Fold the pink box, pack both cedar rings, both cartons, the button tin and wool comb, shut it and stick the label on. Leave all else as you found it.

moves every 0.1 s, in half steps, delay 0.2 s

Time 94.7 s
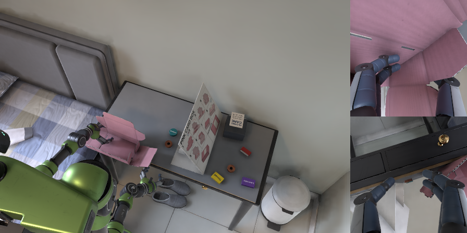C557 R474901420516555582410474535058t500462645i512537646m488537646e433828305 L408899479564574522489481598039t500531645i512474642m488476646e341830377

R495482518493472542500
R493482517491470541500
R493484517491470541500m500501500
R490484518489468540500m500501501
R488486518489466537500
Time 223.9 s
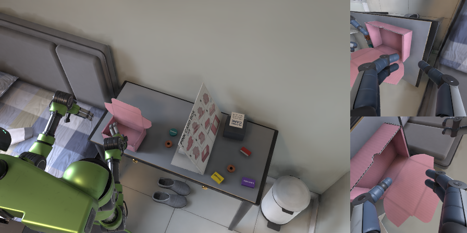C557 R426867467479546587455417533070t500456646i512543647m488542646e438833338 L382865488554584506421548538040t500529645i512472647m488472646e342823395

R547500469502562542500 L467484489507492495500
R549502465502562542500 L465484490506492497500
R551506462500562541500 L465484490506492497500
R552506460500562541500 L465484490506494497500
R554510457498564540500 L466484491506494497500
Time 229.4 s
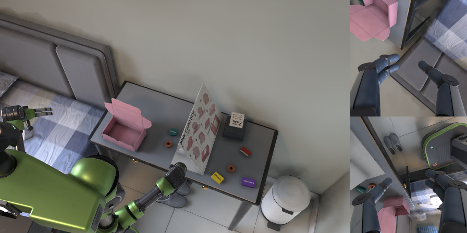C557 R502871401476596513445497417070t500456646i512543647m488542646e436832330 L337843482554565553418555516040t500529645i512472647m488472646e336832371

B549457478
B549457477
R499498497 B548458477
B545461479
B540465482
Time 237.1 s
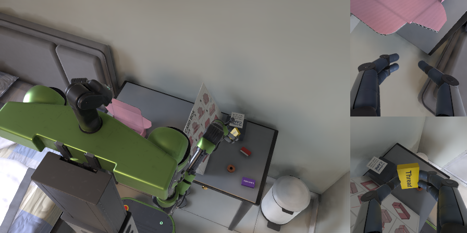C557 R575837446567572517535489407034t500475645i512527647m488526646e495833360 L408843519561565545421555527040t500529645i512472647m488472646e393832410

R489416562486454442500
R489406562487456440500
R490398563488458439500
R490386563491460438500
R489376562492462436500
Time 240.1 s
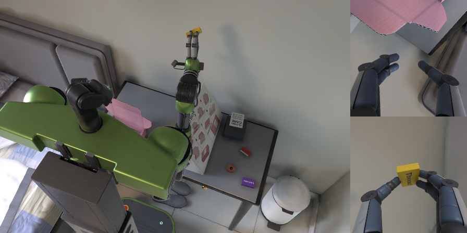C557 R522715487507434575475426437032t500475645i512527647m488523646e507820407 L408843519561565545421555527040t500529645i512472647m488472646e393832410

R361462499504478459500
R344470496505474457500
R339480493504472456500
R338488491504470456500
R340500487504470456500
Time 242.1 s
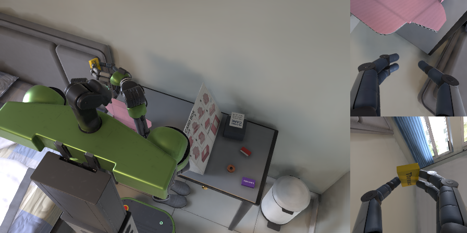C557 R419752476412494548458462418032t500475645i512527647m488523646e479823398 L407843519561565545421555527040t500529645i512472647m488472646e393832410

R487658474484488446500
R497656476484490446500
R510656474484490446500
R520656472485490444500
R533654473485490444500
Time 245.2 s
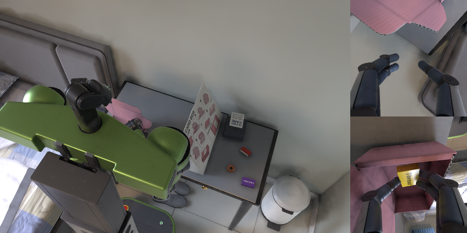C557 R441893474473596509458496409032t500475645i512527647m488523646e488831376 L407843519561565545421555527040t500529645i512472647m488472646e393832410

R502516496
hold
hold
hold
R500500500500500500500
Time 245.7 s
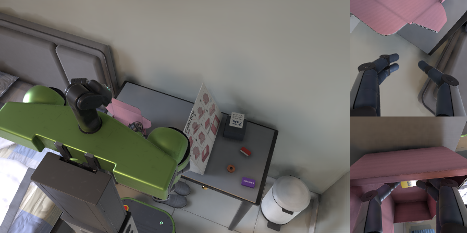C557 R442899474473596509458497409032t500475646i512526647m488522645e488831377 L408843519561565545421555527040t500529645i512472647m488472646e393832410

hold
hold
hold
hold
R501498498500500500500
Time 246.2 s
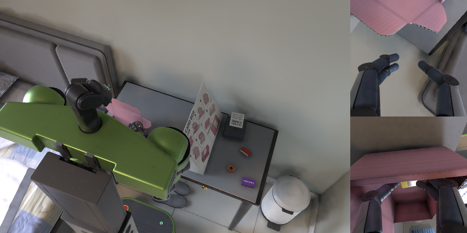C557 R442899474472596509458496409032t500475646i512526647m488522645e488831377 L408843519561565545421555527040t500529645i512472647m488472646e393832410

hold
hold
hold
hold
hold
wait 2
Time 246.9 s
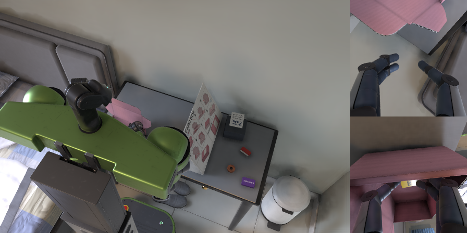C557 R441899474472596509458496409032t500475646i512526647m488522645e488831377 L407843519561565545421555527040t500529645i512472647m488472646e393832410

hold
Rt500507498i500493498m500495498
Rt500502500i500498500m500499500
Rt500499500i500501500m500501500
Rt500497500i500502500m500503500
Rt500496499i500503499m500504500
Rt500497500i500503500
Rt500497500i500502500m500503501
Ri500501500
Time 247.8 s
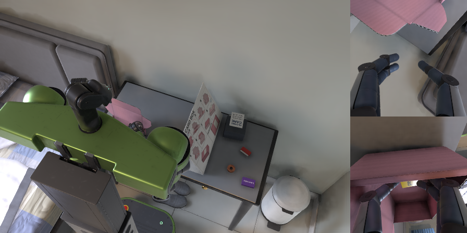C557 R442899474472596509458496409038t500472646i512529647m488525645e488831377 L408843519561565545421555527040t500529645i512472647m488472646e393832410

Ri500499500
hold
R501494498
R500484496499500497500
R501466494
R500442496m500501500
R500422496501500498500
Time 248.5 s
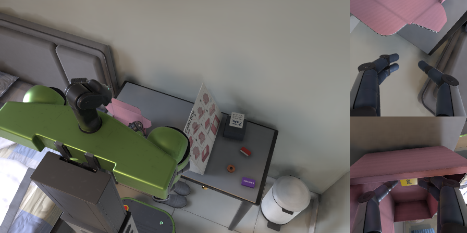C557 R442898474473596508458496409042t500469646i512530647m488528646e488831377 L407843519561565545421555527040t500529645i512472647m488472646e393832410

R501404498m500502500
R501406498
R501432498
hold
R501486498
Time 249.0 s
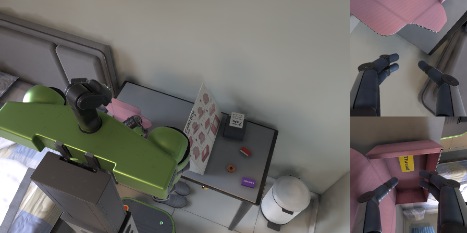C557 R442882474474596509458497409043t500469646i512530647m488529646e489831376 L407843519561565545421555527040t500529645i512472647m488472646e393832410

hold
hold
R491450504504500505500t500498500i500502500m500502501
R478402511510500510500t500490500i500510500m500510501
R467360518517502514500t500487500i500513500m500513500
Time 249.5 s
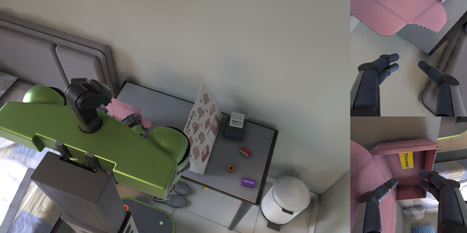C557 R442879474474596509458497409043t500469646i512530647m488530646e489831376 L407843519561565545421555527040t500529645i512472647m488472646e393832410

R461350522520502518500
R457346520521502521500t500495500
R455346516521500523500
R453344506519500527500m500501500
R455344495519502529500
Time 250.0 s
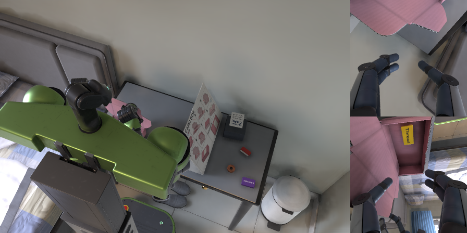C557 R434852478464591520457503410068t500456646i512542647m488542646e487831379 L407843519561565545421555527040t500529645i512472647m488472646e393832410

R454344484516502534500
R452348476512504541500
R449350472510506549500
R451350473507508554500
R455348482504508559500
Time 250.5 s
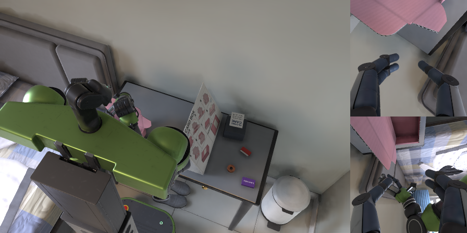C557 R424821477445578531455503411069t500456646i512543647m488543646e483829384 L407843519561565545421555527040t500529645i512472647m488472646e393832410

R461346492505510562500
R472346505505510562500
R482344513506512560500
R492342518507512558500
R503342520510512556500
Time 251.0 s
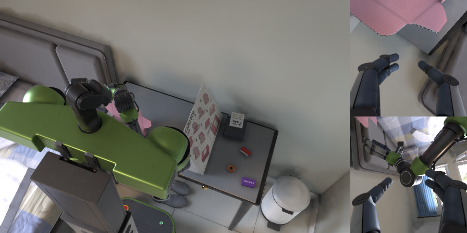C557 R415790476422549538450487414069t500456646i512543647m488543646e479827390 L407843519561565545421555527040t500529645i512472647m488472646e393832410

R514342519511510554500
R524344518512510552500
R532344517513510551500
R540346515513510551500
R548348513514510549500
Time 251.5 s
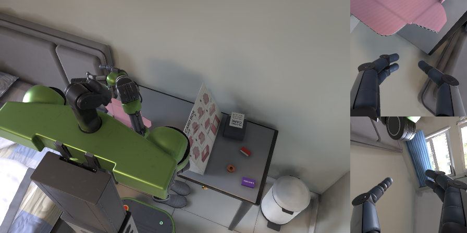C557 R416761480413518546451475417069t500456646i512543647m488543646e476821401 L407843519561565545421555527040t500529645i512472647m488472646e393832410

R557350509514510549500
R564352504515510547500
R571356500515510547500
R577358497516510545500
R584362494516510545500
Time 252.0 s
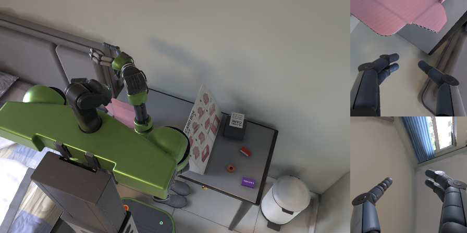C557 R426727484417481552456465417069t500456646i512543647m488543646e475814413 L407843519561565545421555527040t500529645i512472647m488472646e393832410

R593368489516510545500
R599374486516508545500
R604378482517508544500
R607380479517508544500
R616388477517510544500
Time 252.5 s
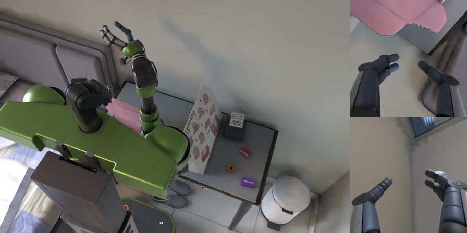C557 R444700483431451554462461416069t500456646i512543647m488543646e478806424 L407843519561565545421555527040t500529645i512472647m488472646e393832410

R622398474515510543500
R628406470515510543500
R632410468516510541500
R636418465516510541500
R639426463514510540500
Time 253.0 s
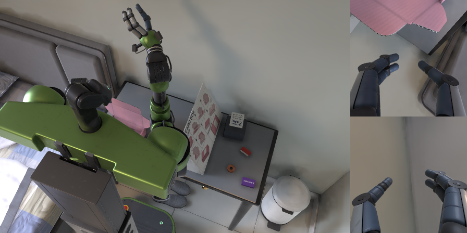C557 R468678479452429551468460414069t500456646i512543647m488543646e488798434 L407843519561565545421555527040t500529645i512472647m488472646e393832410

R644436463514512542500
R645442461514512542500
R648450460512512541500
R649460457513512539500
R652468456513512539500
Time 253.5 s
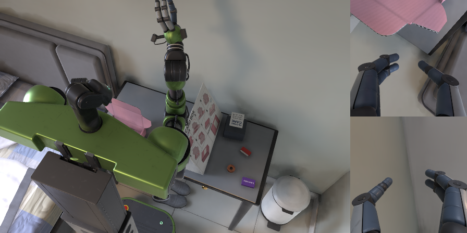C557 R497664473478414546473460413069t500456646i512543647m488543646e503791439 L408843519561565545421555527040t500529645i512472647m488472646e393832410

R653476454512514541500
R653484454510514540500
R644490454508512539500
R604496464507508529500
R558498477
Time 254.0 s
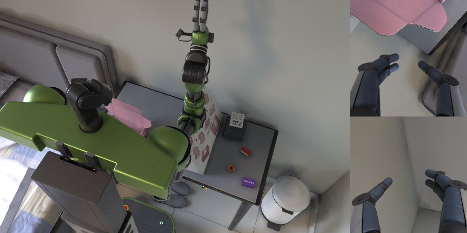C557 R525659466504409541476459412069t500456646i512543647m488543646e522787438 L408843519561565545421555527040t500529645i512472647m488472646e393832410

hold
hold
R498498499500502500500
hold
hold
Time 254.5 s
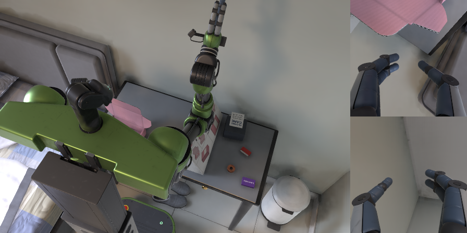C557 R539658461517409538478459411069t500456646i512543647m488543646e530787435 L408843519561565545421555527040t500529645i512472647m488472646e393832410

hold
hold
hold
R498500495
hold
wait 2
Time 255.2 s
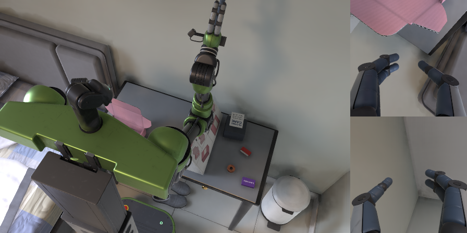C557 R539658461517409538477459412069t500456646i512543647m488543646e530787435 L408843519561565545421555527040t500529645i512472647m488472646e393832410

R546504482502504513500
R594508467504508525500
R633518454507510536500
R647526449509510542500
R648536447509510542500
R644544447508512543500
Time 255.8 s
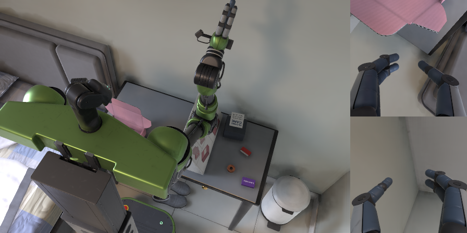C557 R550660458527411536479458412069t500456646i512543647m488543646e536787431 L407843519561565545421555527040t500529645i512472647m488472646e393832410

R639552447507512545500
R635558449509510546500
R631568449509510546500
R627578449509510546500
R622586449508510548500
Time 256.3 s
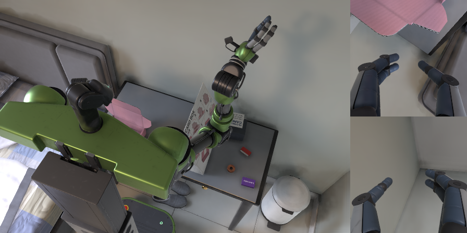C557 R580669448555421528485458411069t500456646i512543647m488543646e549791419 L408843519561565545421555527040t500529645i512472647m488472646e393832410

R619592449508508548500
R609602451510508549500
R600612452509508550500
R591618454509508550500
R589620455509508550500
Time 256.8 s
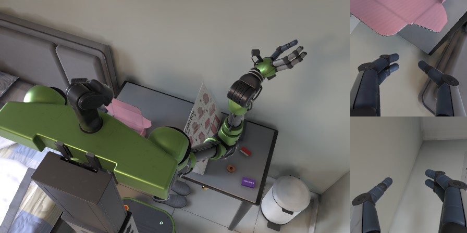C557 R605687438579442520493459409069t500456646i512543647m488543646e554798406 L408843519561565545421555527040t500529645i512472647m488472646e393832410

R581626458510508551500
R570632456510508551500
R562638459510508551500
R554642459510508551500
R546644462510508551500
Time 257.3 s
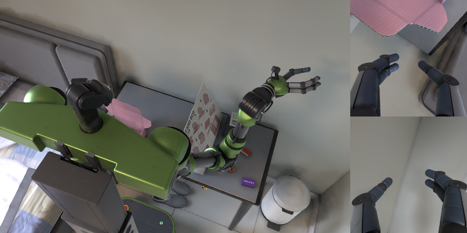C557 R622710431594468514501464407069t500456646i512543647m488543646e553805395 L408843519561565545421555527040t500529645i512472647m488472646e393832410

R537646461512510552500
R527650463512510552500
R518652464514510553500
R510652465514510553500
R505652466514510553500
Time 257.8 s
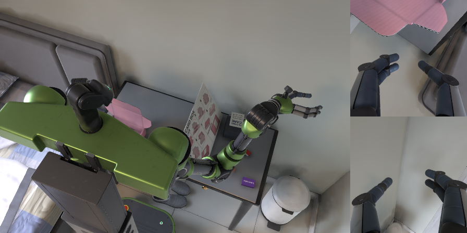C557 R633739423600502507507472404069t500456646i512543647m488543646e548813386 L408843519561565545421555527040t500529645i512472647m488472646e393832410

R496654466514512553500
R486654467516512554500
R478654470517514555500
R470652472519516556500
R464650473520516559500
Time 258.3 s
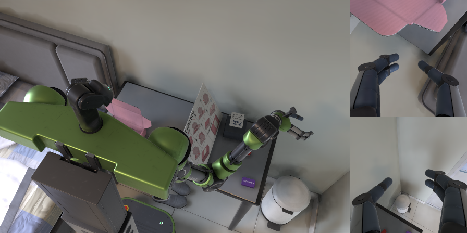C557 R634775416591541501508486401069t500456646i512543647m488543646e540820379 L408843519561565545421555527040t500529645i512472647m488472646e393832410

R461650476522518560500
R458650481523520561500
R458652486523520561500
R459652491520520559500
R461654497516520557500
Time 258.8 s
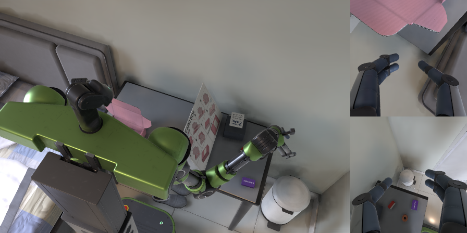C557 R627806411568574500499502400069t500456646i512543647m488543646e531825373 L408843519561565545421555527040t500529645i512472647m488472646e393832410

R463654498512518552500
R462656499508516548500
R458654497506512542500
R453654494503510540500
R445652492500510537500
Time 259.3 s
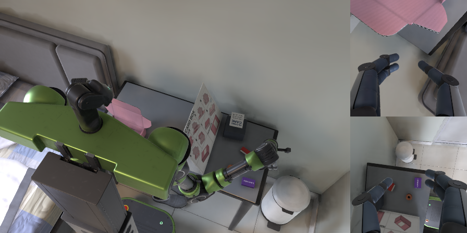C557 R619838410535594503483509402069t500456646i512543647m488543646e524828369 L408843519561565545421555527040t500529645i512472647m488472646e393832410

R440650489499508536500
R438646489496506532500
R442640489497506530500
R458628493497504521500
R473610494
